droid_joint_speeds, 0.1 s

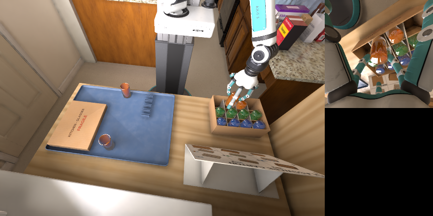R joints -44 41 103 1 36 36, 438 373 957, 0 0 -100, 99 15 0, 158, tips 0 -118 127, 111 -36 129, 18 26 153, -69 95 129, -29 -9 153. Torso joints 806. Base. Camera 986 47 1552, -56 -6 -83, -14 99 2

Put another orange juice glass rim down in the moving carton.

[0.00, 0.01, 0.00, 0.00, -0.01, 0.00, 0.00, 0.000, 0.000, 0.000, 0.000, 0.000, 0.000, 0.000, 0.000, 0.000, 0.000, 0.000, 0.000, 0.000, 0.000, 0.000, 0.000, 0.000, 0.000, 0.00]
